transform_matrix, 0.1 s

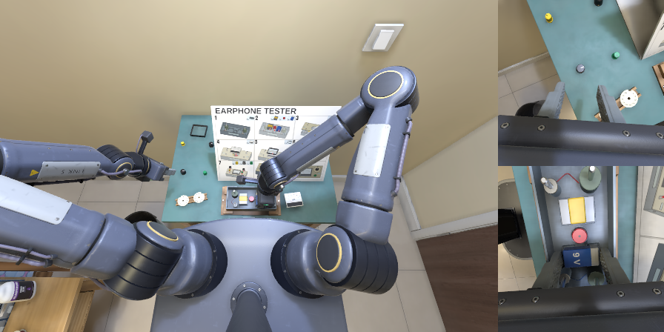R 283 -40 811, 0 14 -99, 100 -1 0, 53. L 360 290 904, 37 -20 -91, -47 -88 0, 45. Base. Head 0 63. Camera 36 1 1562, 45 0 -89, 0 -100 0
right matrix: 0.008 1.000 -0.003 0.283 0.990 -0.007 0.139 -0.040 0.139 -0.004 -0.990 0.811; gripper: 0.053
left matrix: 0.803 -0.467 0.369 0.360 -0.425 -0.884 -0.195 0.290 0.417 0.000 -0.909 0.904; gripper: 0.045
base: 0.000 0.000 0.000
head: 0.000 1.099

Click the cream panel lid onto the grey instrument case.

right matrix: 0.008 1.000 -0.003 0.283 0.990 -0.008 0.139 -0.040 0.139 -0.004 -0.990 0.830
left matrix: 0.776 -0.502 0.383 0.344 -0.444 -0.865 -0.234 0.284 0.449 0.011 -0.894 0.898; gripper: 0.056
